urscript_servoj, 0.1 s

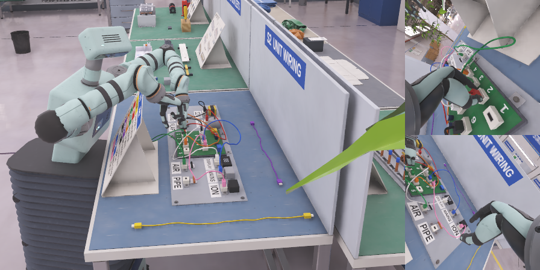R joints 116 102 -68 119 133 -79 36, 482 -252 1054, 4 2 -100, 82 57 4, 19, tips 13 17 105, 13 61 105, 5 36 62. L joints 89 87 -72 137 102 -49 8, 423 142 846, 9 2 -100, -26 97 -1, 6, tips 12 -25 104, 13 -51 105, 5 -38 52. Torso joints 120. Base. Camera 824 -1625 1660, -16 89 -42, 99 17 -2
servoj([2.0265, 1.7819, -1.1799, 2.0751, 2.3196, -1.3765, 0.6256]) # right
rq_move(195) # right
set_thumb([0.013, 0.017, 0.105]) # right
set_index([0.013, 0.061, 0.105]) # right
set_middle([0.005, 0.036, 0.062]) # right
servoj([1.5482, 1.5141, -1.2498, 2.3887, 1.7867, -0.8586, 0.1477]) # left
rq_move(235) # left
set_thumb([0.012, -0.025, 0.104]) # left
set_index([0.013, -0.051, 0.105]) # left
set_middle([0.005, -0.038, 0.052]) # left
set_torso([0.120])
set_base([0.000, 0.000, 0.0000])

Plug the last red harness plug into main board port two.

servoj([2.0289, 1.7810, -1.1785, 2.0738, 2.3214, -1.3799, 0.6276]) # right
rq_move(196) # right
set_middle([0.005, 0.037, 0.062]) # right
servoj([1.5511, 1.5159, -1.2488, 2.3871, 1.7972, -0.8642, 0.1444]) # left
rq_move(255) # left
set_thumb([0.016, -0.052, 0.092]) # left
set_index([0.019, -0.026, 0.092]) # left
set_middle([0.005, -0.038, 0.054]) # left
set_base([0.000, 0.000, 0.0002])
